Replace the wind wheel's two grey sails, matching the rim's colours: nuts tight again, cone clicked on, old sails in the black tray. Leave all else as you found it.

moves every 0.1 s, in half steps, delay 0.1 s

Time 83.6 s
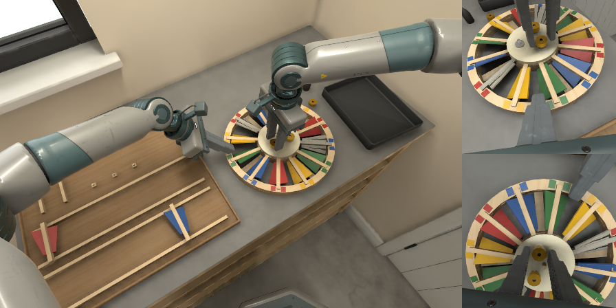C558 R525656355500600500463500593032e607571342 L494661353560579514523500403000e408580277

hold
R502504499500502500468
hold
hold
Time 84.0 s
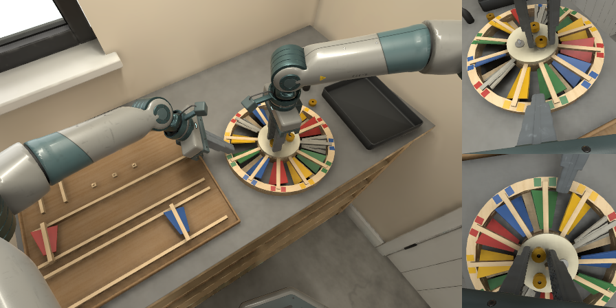C558 R525657355500600500475500597024e607572342 L494661353560579514523500403000e408580277

hold
R502498499500492500500
R502498499500452500500
R502498499500408500500
R502498499500374500500e496508502
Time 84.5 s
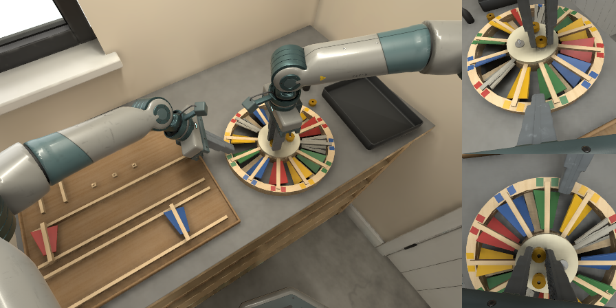C558 R525657355500600500467500594024e607572342 L494661353560579514523500403000e408580277

R502498499500364500500
R502498499502360499500
R502498499502360499500
R500498500500360500500
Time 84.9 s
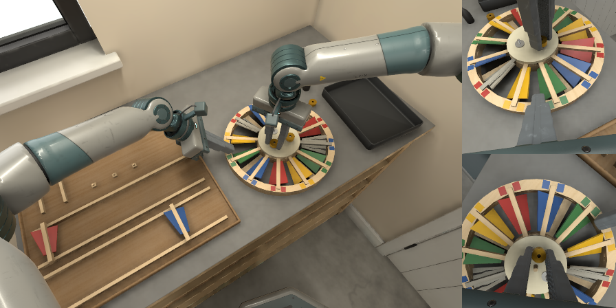C558 R525657355500600500410500543024e607573343 L494661353560579514523500403000e408580277

R500498500500360500500
R500498500500360500500
R500498500501360502500e498506501
R500498500501360502500
